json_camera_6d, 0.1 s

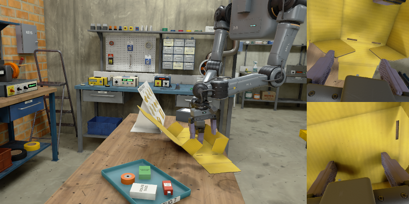R 232 208 1343, -3 98 20, -21 -20 96, 93. L 231 147 1146, 10 97 23, 97 -14 20, 94. Base. Camera 482, 3 -98 -20
{"right": {"position": [0.232, 0.208, 1.343], "rotation": [-0.976, 0.012, -0.217, -0.214, -0.202, 0.956], "gripper": 0.093}, "left": {"position": [0.231, 0.147, 1.146], "rotation": [-0.224, -0.200, 0.954, 0.970, -0.143, 0.198], "gripper": 0.094}, "base": [0.000, 0.000, 0.000]}

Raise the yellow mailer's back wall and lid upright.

{"right": {"position": [0.235, 0.219, 1.353], "rotation": [-0.976, 0.014, -0.219, -0.217, -0.204, 0.955], "gripper": 0.094}, "left": {"position": [0.260, 0.160, 1.157], "rotation": [-0.224, -0.204, 0.953, 0.968, -0.161, 0.193], "gripper": 0.094}, "base": [0.000, 0.000, 0.000]}
